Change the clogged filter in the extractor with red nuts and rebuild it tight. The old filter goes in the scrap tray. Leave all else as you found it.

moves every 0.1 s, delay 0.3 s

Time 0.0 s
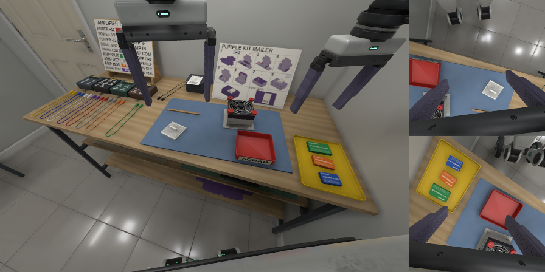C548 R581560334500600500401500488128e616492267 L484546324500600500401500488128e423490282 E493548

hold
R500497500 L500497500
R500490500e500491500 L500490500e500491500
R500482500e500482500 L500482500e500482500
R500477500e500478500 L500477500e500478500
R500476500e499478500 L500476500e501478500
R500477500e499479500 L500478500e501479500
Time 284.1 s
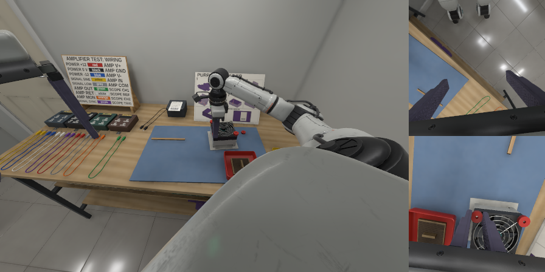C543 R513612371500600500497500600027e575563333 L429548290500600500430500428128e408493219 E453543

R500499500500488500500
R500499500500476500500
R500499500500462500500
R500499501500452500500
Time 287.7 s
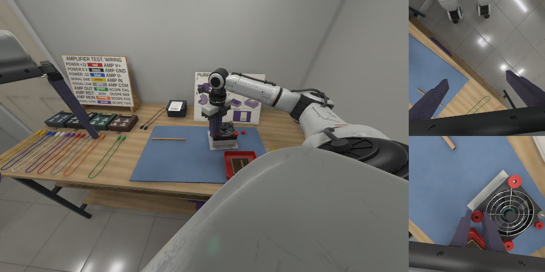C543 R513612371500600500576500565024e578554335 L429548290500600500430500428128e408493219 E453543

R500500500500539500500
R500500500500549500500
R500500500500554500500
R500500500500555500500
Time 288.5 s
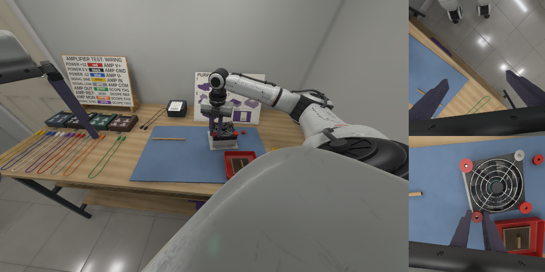C543 R513612371500600500593500463024e578554335 L429548290500600500430500428128e408493219 E453543

R500500500500554500500
R500500500500555500500e498500501
R500500500500555500500
R500500500500555500500
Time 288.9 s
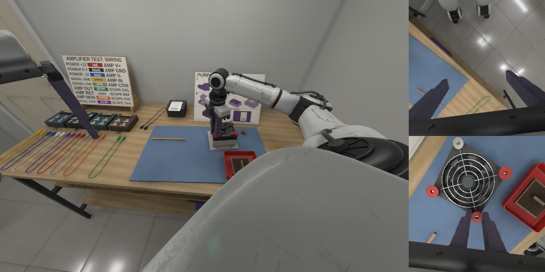C543 R513612371500600500535500406024e578555334 L429548290500600500430500428128e408493219 E453543

R500500500500555500500
R500500500500555500500
R500500500500555500500
R500500500500555500500
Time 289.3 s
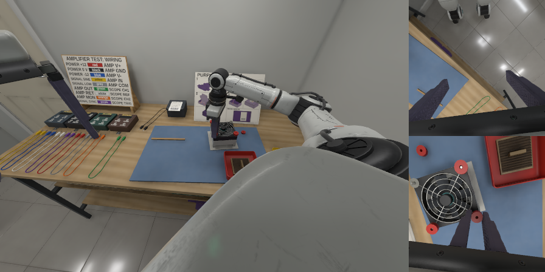C543 R513612371500600500454500411024e578556334 L429548290500600500430500428128e408493219 E453543

R500500500500555500500
R500500500500555500500
R500500500500554500500
R500500500500554500500e499501500
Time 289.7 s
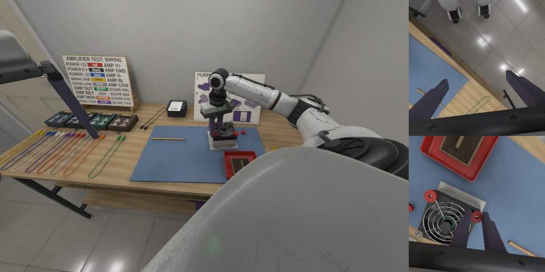C543 R513612371500600500403500474024e577558334 L429548290500600500430500428128e408493219 E453543

R500500500500555500500
R500500500500555500500
R500500500500555500500
R500500500500553500500
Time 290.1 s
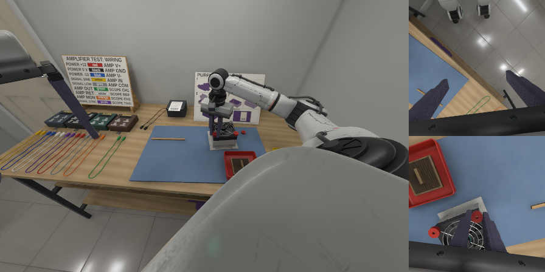C543 R513612371500600500416500554024e577559334 L429548290500600500430500428128e408493219 E453543

R500500500500544500500
R500500500500532500500
R500500500500517500500
hold
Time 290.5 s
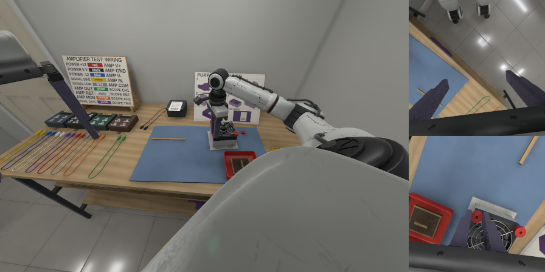C543 R513612371500600500480500598024e576562334 L429548290500600500430500428128e408493219 E453543

R500500500500501500500
hold
hold
R500500500500500500510
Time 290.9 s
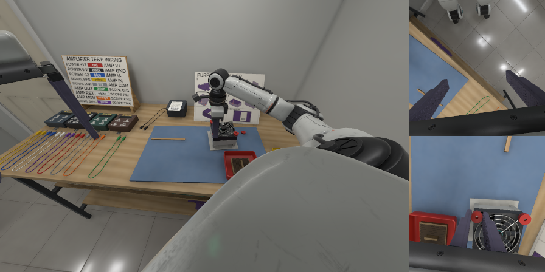C543 R513612371500600500503500600024e575563333 L429548290500600500430500428128e408493219 E453543

hold
hold
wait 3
R500500500500498500500
R500500500500488500500
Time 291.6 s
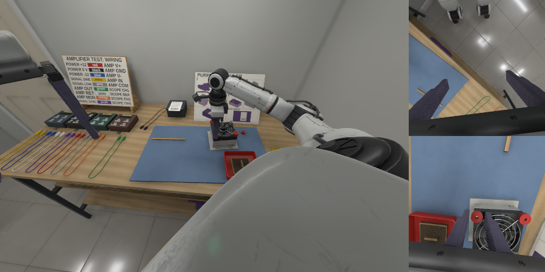C543 R513612371500600500503500600034e575563333 L429548290500600500430500428128e408493219 E453543

R500500500500475500500
R500500500500461500500
R500500500500451500500
R500500500500446500500
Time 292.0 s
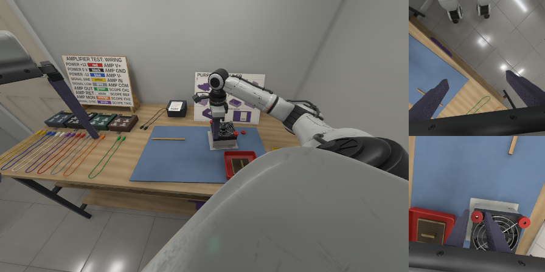C543 R513612371500600500490500599034e575563333 L429548290500600500430500428128e408493219 E453543

R500500500500445500500
R500500500500445500500
R500500500500446500500
R500500500500446500500
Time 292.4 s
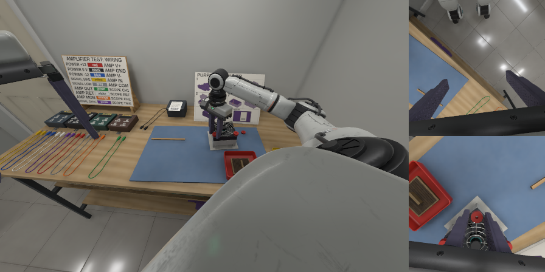C543 R513612371500600500425500566034e576561334 L429548290500600500430500428128e408493219 E453543

R500500500500445500500
R500500500500445500500
R500500500500445500500
R500500500500445500500
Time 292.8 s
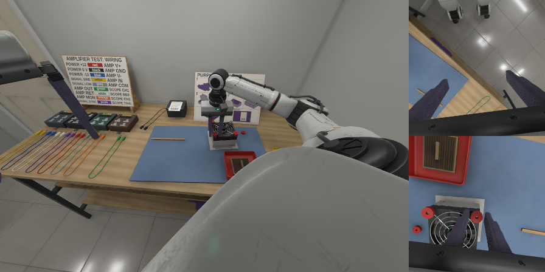C543 R513612371500600500401500489034e577559334 L429548290500600500430500428128e408493219 E453543

R500500500500446500500
R500500500500446499500
R500500500500445499500
R500500500500445500500
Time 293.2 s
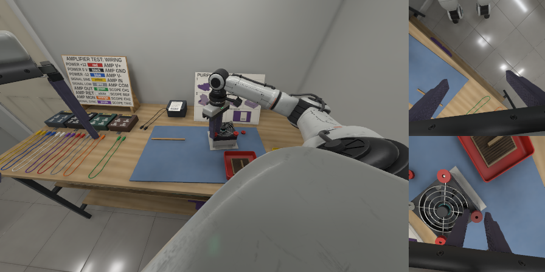C543 R513612371500600500441500419034e578557334 L429548290500600500430500428128e408493219 E453543

R501500500500445500500
R500500500500445500500
R499500500500445500500
R500500500500446500500
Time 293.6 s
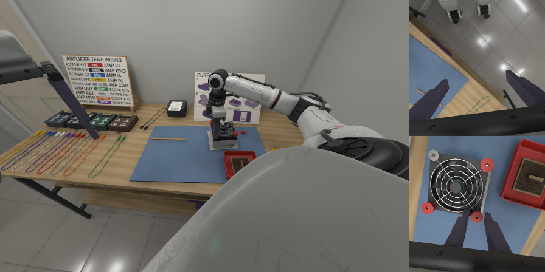C543 R513612371500600500521500402034e578556334 L429548290500600500430500428128e408493219 E453543

R500500500500446500500
R500500500500445500500
R500500500500445500500
R500500500500445500500
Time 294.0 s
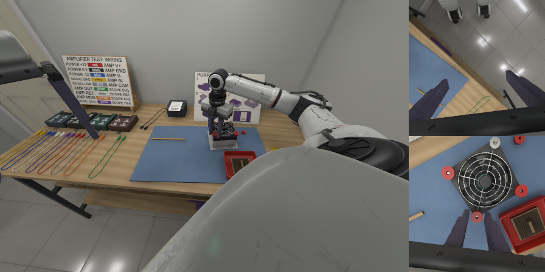C543 R513612371500600500586500449034e578555335 L429548290500600500430500428128e408493219 E453543

R500499501500447500500
R500499501500457500500
R500500500500469500500
R500501499500483500500
